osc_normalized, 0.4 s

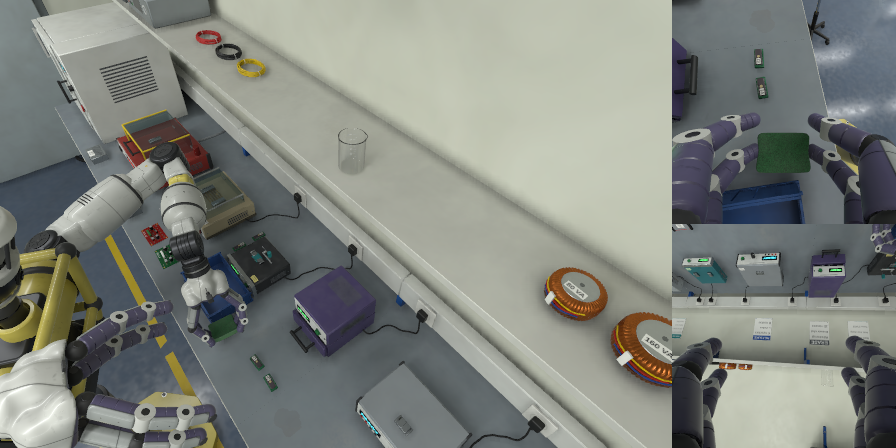R 539 -362 683, 84 23 -49, -31 95 -8, 202, tips 29 -117 235, 29 116 235, -29 116 235, -29 -116 235. L 527 39 86, 13 -46 -88, -97 -26 -1, 78, tips 29 52 235, 29 -52 234, -29 -53 235, -29 52 235. Camera 733 -703 1350, 18 66 -73, 97 -26 0

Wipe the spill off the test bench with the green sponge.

[0.000, 0.000, 0.000, 0.000, 0.000, 0.000, -1.00, 0.000, 0.000, 0.000, 0.000, 0.000, 0.000, 0.000, 0.000, 0.000, 0.000, 0.000, 0.000, -0.021, 0.060, -0.238, -0.003, 0.002, 0.028, 0.23, 0.000, 0.000, 0.000, 0.000, 0.000, 0.000, 0.000, 0.002, 0.007, 0.000, 0.000, 0.000]
